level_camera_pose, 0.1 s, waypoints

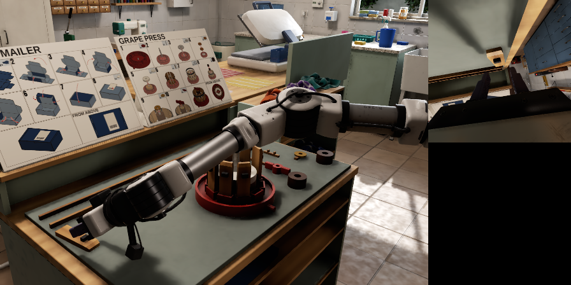R -260 468 686, -69 58 43, -53 0 -85, 44. Base. Camera 1412, 1 37 93, 100 -2 0
R435617421431558543447500415044 B500500500

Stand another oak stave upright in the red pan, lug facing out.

R435617421431558543447501415044
